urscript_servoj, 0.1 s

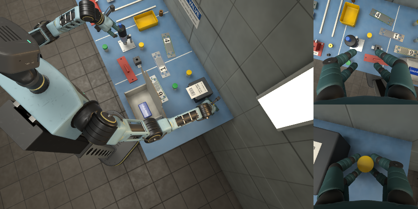R joints 23 23 16 51 25 -50 68, 574 -509 41, 53 -10 -84, -17 -99 1, 20, tips 19 -19 131, 19 18 131, -19 15 131, -19 -16 131. L joints 37 33 -35 121 39 -105 129, 493 151 301, 42 -7 -91, -17 -98 0, 40, tips 19 28 131, 19 -28 131, -19 -28 131, -19 28 131. Torso joints 893. Base. Camera 117 -453 1180, 21 17 -96, 64 -77 0
servoj([0.4016, 0.3958, 0.2824, 0.8986, 0.4381, -0.8641, 1.1895]) # right
rq_move(210) # right
set_thumb([0.019, -0.019, 0.131]) # right
set_index([0.019, 0.018, 0.131]) # right
set_middle([-0.019, 0.015, 0.131]) # right
set_ring([-0.019, -0.016, 0.131]) # right
servoj([0.6502, 0.5811, -0.6119, 2.1144, 0.6818, -1.8307, 2.2451]) # left
rq_move(164) # left
set_thumb([0.019, 0.028, 0.131]) # left
set_index([0.019, -0.028, 0.131]) # left
set_middle([-0.019, -0.028, 0.131]) # left
set_ring([-0.019, 0.028, 0.131]) # left
set_torso([0.893])
set_base([0.000, 0.000, 0.0000])

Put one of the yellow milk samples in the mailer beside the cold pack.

servoj([0.3649, 0.4011, 0.2928, 1.0109, 0.4294, -0.9394, 1.2267]) # right
rq_move(243) # right
set_thumb([0.019, -0.016, 0.130]) # right
set_index([0.019, 0.013, 0.130]) # right
set_middle([-0.019, 0.012, 0.130]) # right
set_ring([-0.019, -0.012, 0.130]) # right
servoj([0.6496, 0.5818, -0.6114, 2.1161, 0.6820, -1.8311, 2.2457]) # left
rq_move(165) # left
set_thumb([0.019, 0.029, 0.132]) # left
set_index([0.019, -0.028, 0.132]) # left
set_middle([-0.019, -0.028, 0.132]) # left
set_ring([-0.019, 0.028, 0.132]) # left
set_base([0.000, 0.000, 0.0002])
